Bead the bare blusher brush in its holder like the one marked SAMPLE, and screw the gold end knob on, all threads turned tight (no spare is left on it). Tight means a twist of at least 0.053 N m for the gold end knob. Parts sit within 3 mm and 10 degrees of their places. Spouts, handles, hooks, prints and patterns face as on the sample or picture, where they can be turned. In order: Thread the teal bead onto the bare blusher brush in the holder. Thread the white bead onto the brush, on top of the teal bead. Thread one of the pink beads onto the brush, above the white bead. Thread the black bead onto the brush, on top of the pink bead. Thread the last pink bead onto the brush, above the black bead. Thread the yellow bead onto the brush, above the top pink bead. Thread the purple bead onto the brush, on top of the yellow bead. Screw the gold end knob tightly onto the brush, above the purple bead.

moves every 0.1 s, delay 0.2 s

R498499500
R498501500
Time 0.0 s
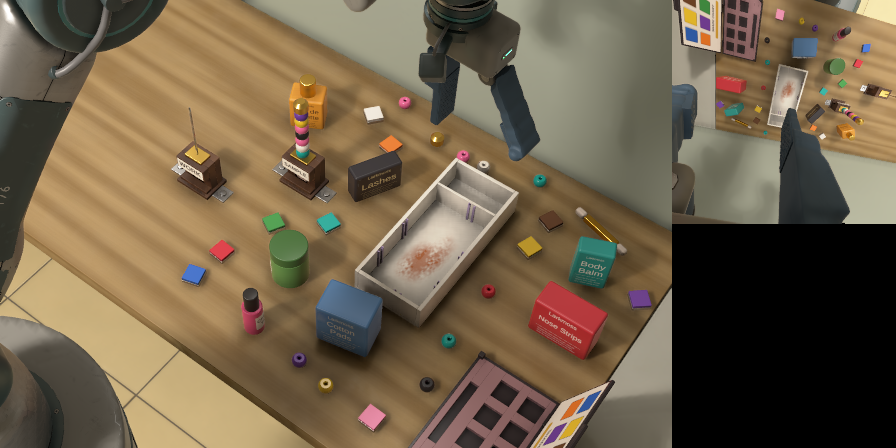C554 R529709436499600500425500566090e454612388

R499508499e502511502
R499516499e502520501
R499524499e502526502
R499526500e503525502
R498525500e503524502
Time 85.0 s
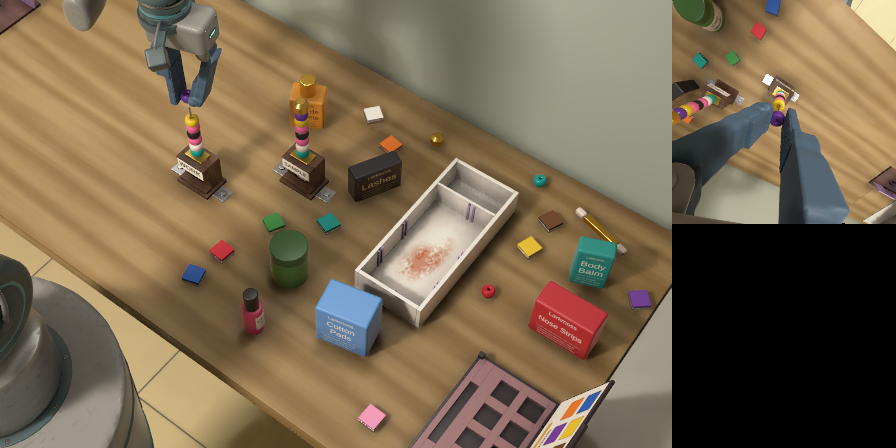C554 R448751483500600500407500537016e418623420

R500506498
R500507499
R500506499
R500505499
R499505499
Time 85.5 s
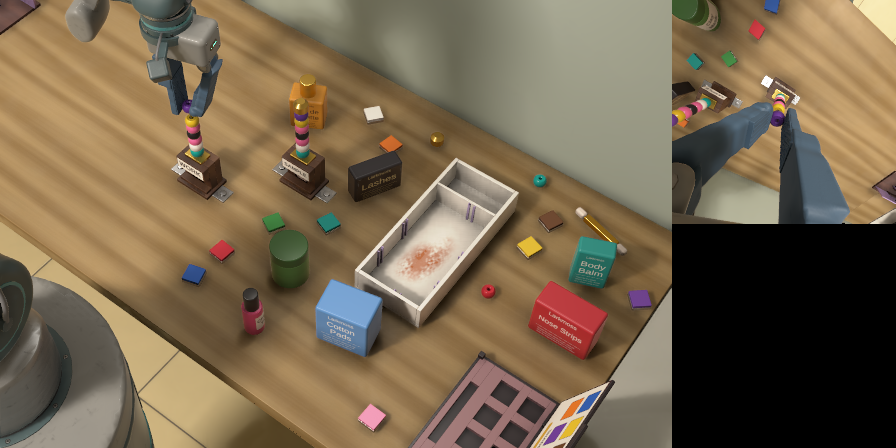C554 R448755483500600500407500537016e419624422

R500505499
R500503499
hold
hold
hold
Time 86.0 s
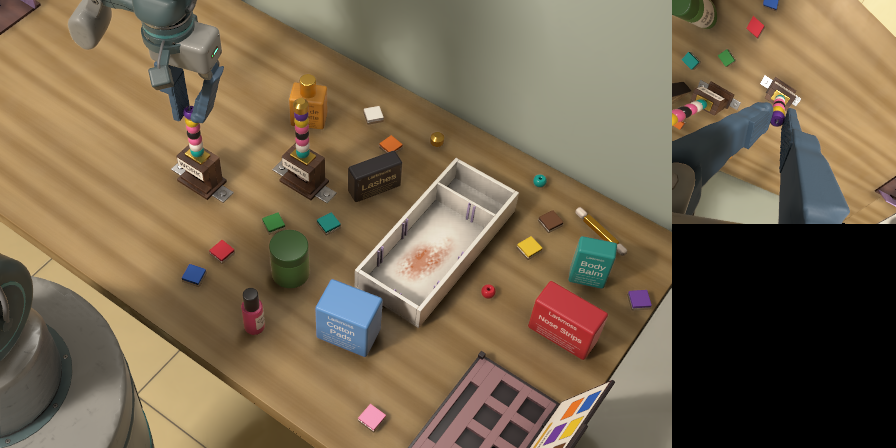C554 R448758483500600500407500537016e420625424

hold
R500499499500500500516
hold
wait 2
R499496499
R498491499
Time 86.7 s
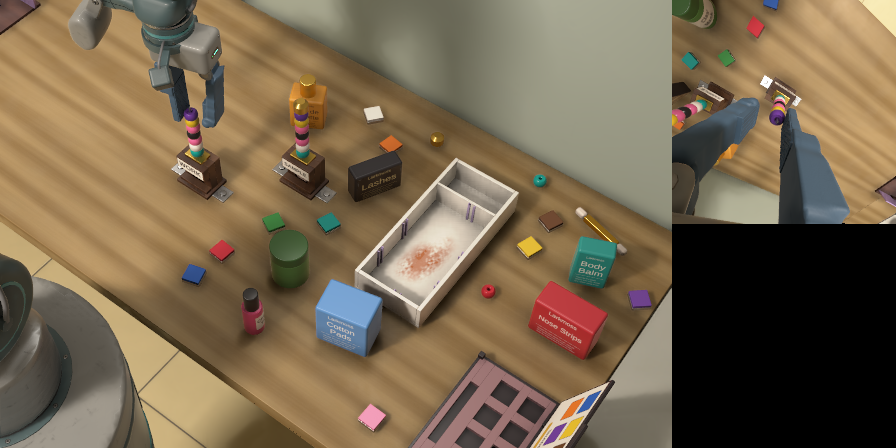C554 R448758483500600500407500537032e420625424

R497481500
R498468499
R508461501500499500500
R523462503500498500500
R538473507500497501500
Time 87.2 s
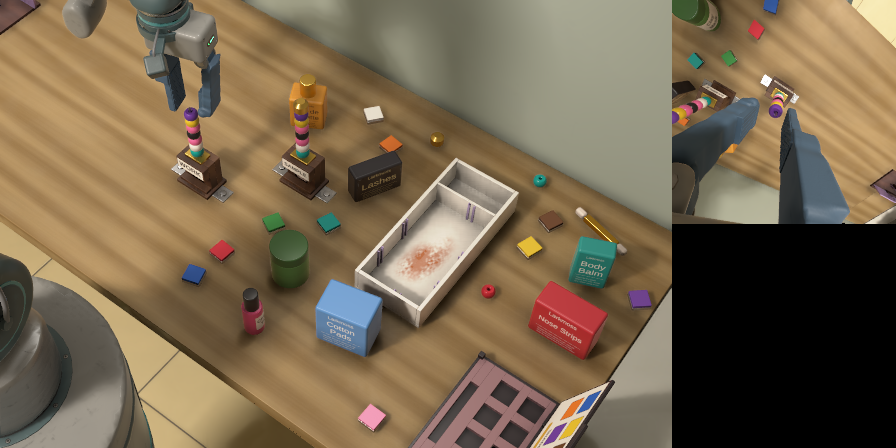C554 R448749483501600500407501537032e417621417

R548487509500496501500
R553499510500496500500
R555505509500496499500
R555507509500496499500
R554509509500496499500
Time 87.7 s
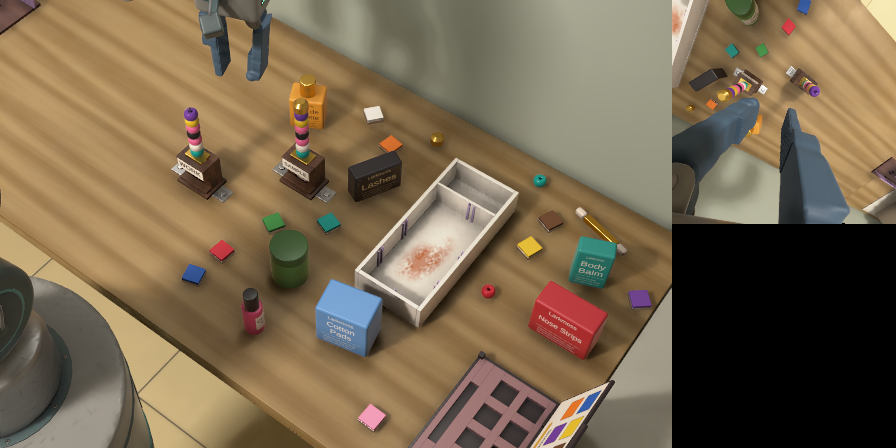C554 R470740488499600500405499531032e427625422

R554510510500495499500
R553511510500495499500
R553511510500495499500
R553512510500495499500
R552514510501496499500
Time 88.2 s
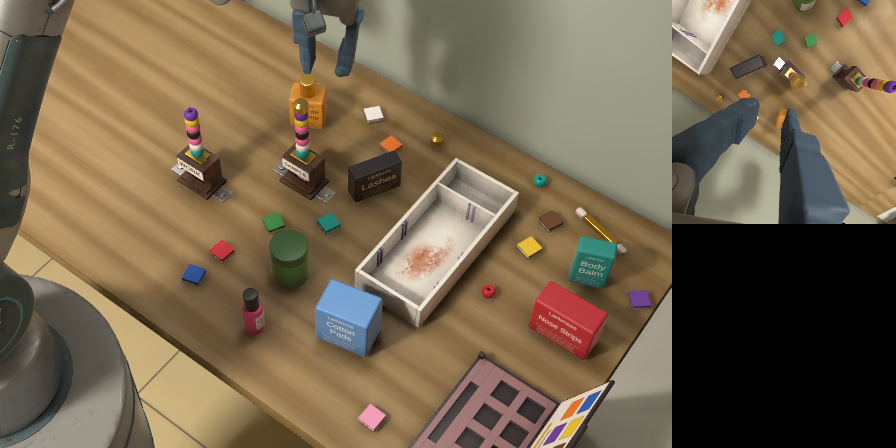C554 R498746493499600500403499523032e444637431

R551519510501496499500
R547525509500496499500
R543532509500496499500
R535540507500497499500
R526546506501497498500
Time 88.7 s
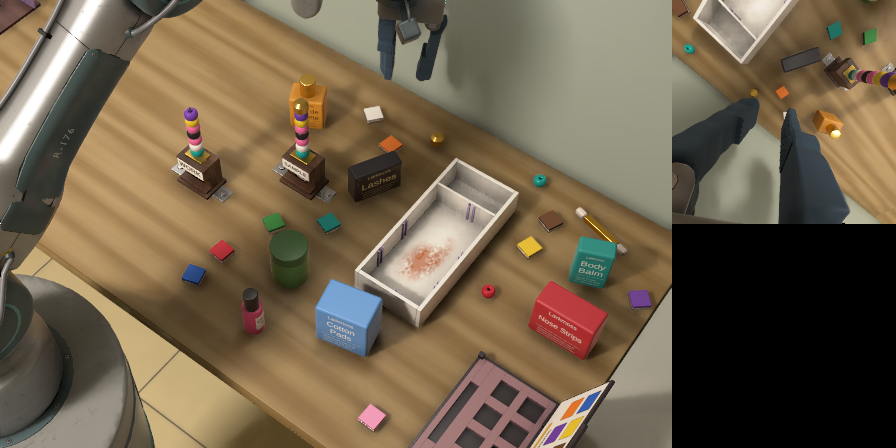C554 R524756498499600499401499515032e461656440

R516548504
R507545502
R501537501
R499525500
R498512500
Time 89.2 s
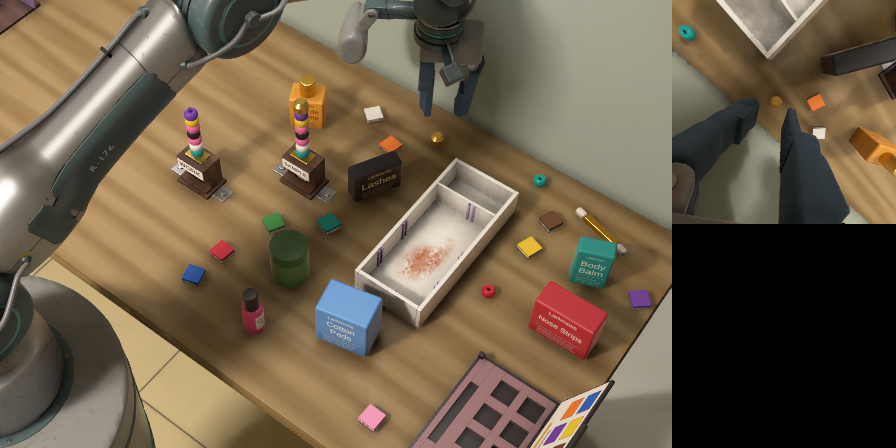C554 R534779500500600500401500512032e470672445

R498504499500500500500
hold
hold
hold
hold
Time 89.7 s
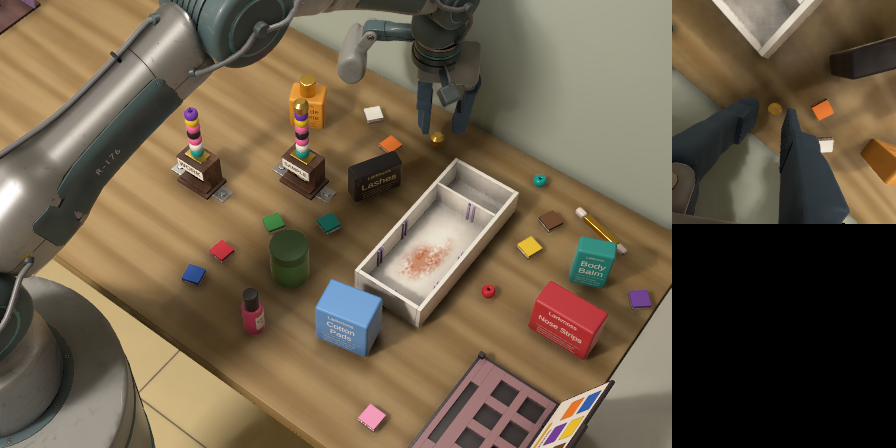C554 R534784500500600500401500512032e471673445

R499498500
R498498500
R498498500
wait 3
R499504499
R499509499
R499515499
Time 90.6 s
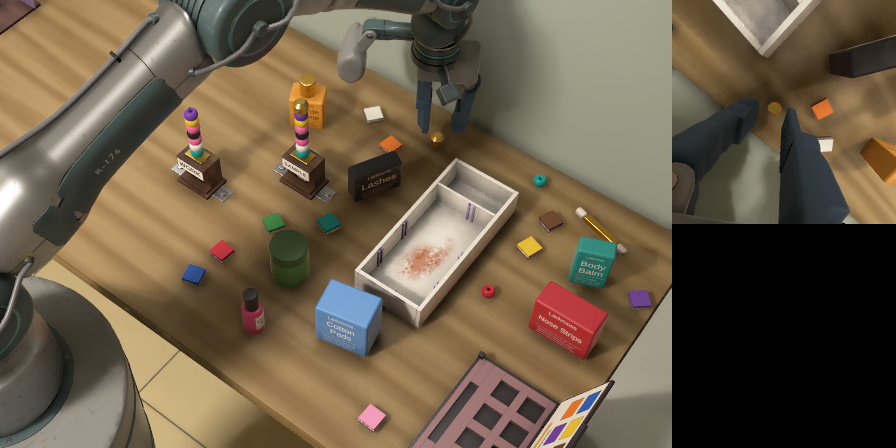C554 R534785500500600500401500512032e471673445

R500516500
R501515499
R502510499
R501506499
R500503500
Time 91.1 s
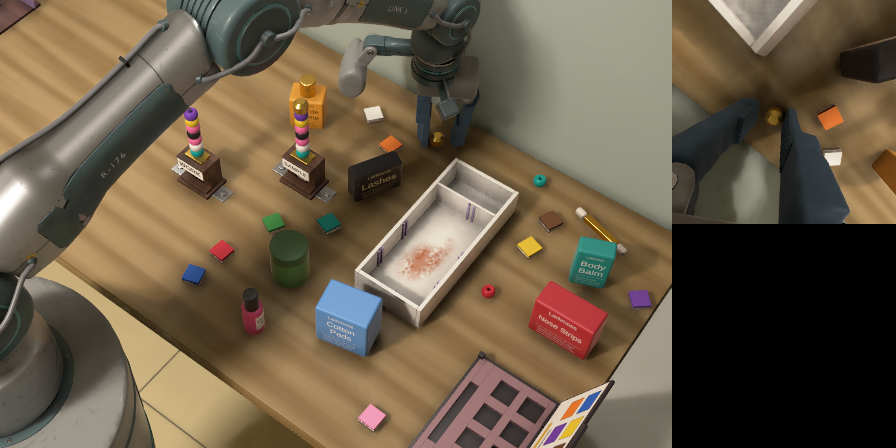C554 R535792500500600500401500512032e473678447

hold
hold
R499499500500500500485
hold
hold
hold
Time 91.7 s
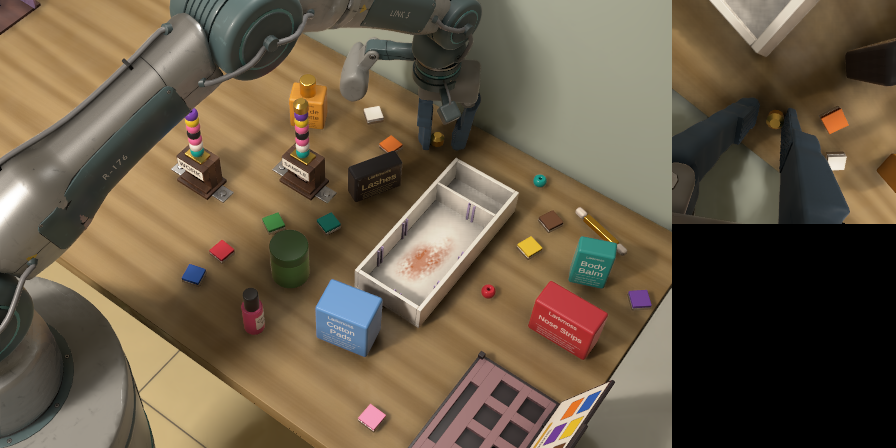C554 R535793500500600500401500512028e473679447

R499498499
R499493499
R499486499500499500496
R499473500
R498462499
R497450499500497499500
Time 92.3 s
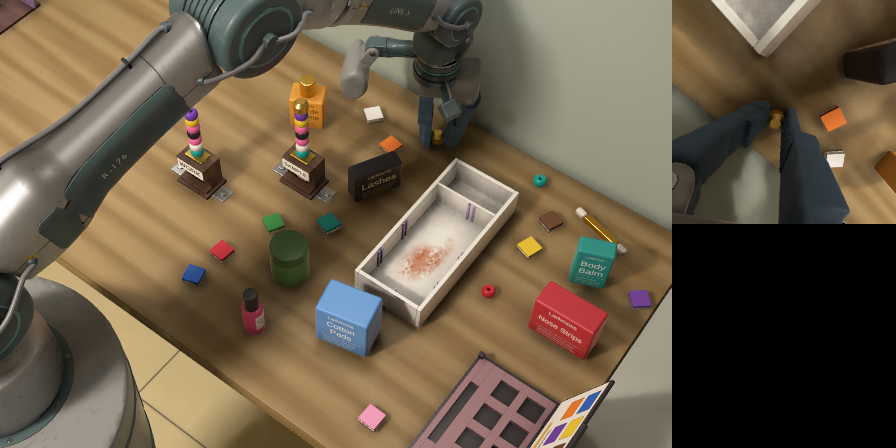C554 R535790500500600500401500511020e472676446

R494445498500492500500
R488443497500485500500
R482446495500478500500
R473451493499471500500
R467456491499467500500
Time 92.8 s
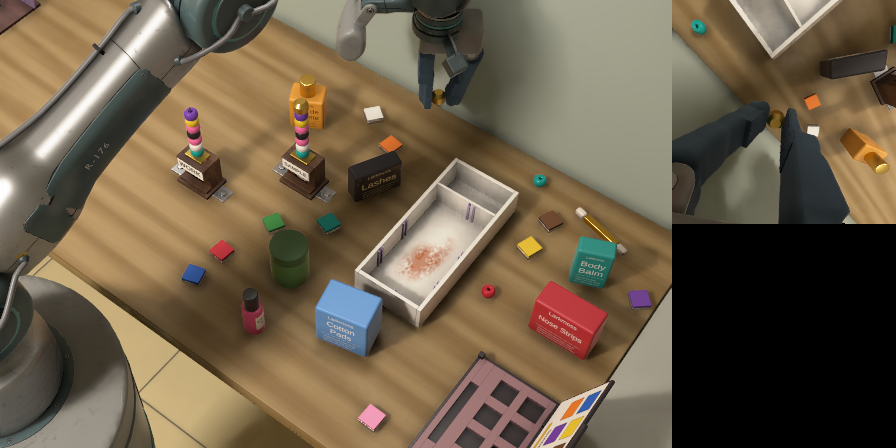C554 R532765499500600501400500496020e464659441

R461465490499464500500
R457472489499463501500
R456481488499463501500
R456485488499463501500
R456490488499463500500
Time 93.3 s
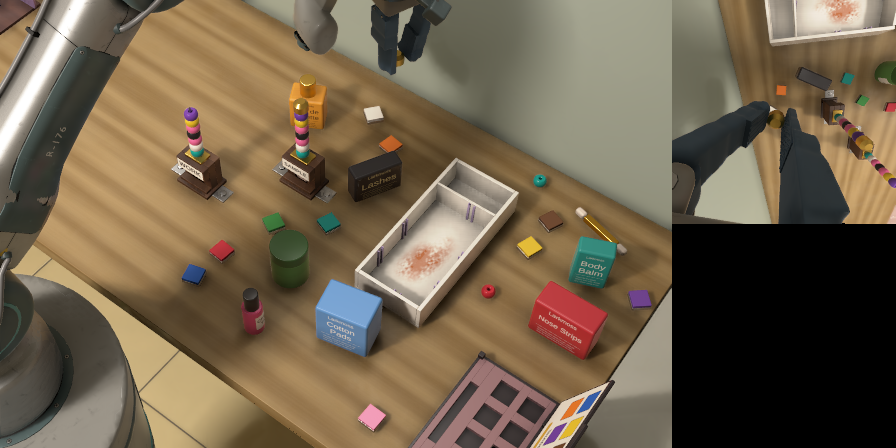C554 R514746495500600500421501439020e449641433

R456491489500463500500
R456492489500463500500
R456492488499463500500
R456493488499463500500
R455493488499463501500
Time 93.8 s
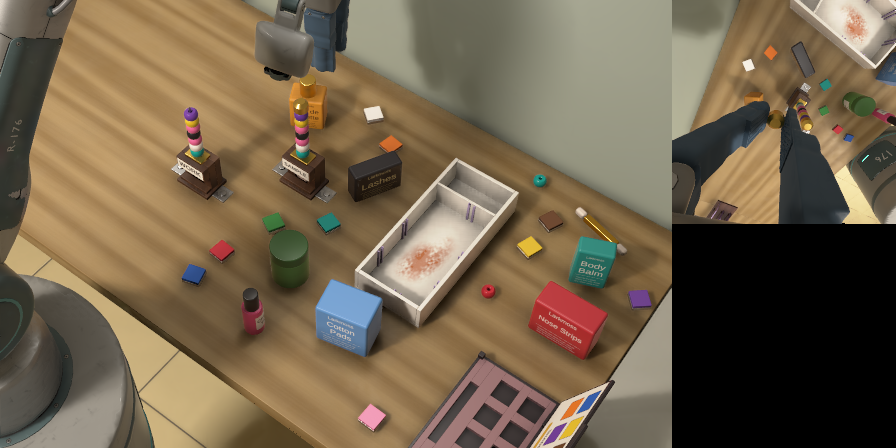C554 R491742489501600501476501403020e435630425

R453493487499464501500
R450494486500464501500
R447497486500464500500
R448502486500466500500
R457511488499472501500
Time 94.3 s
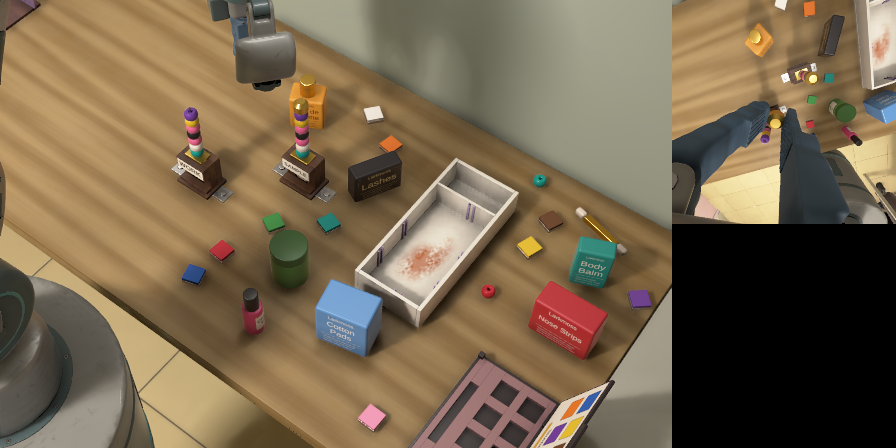C554 R467739483500600500540500408020e421622416

R469520491500479501500
R484521496500486501500
R494515498500492500500
R499507499
hold
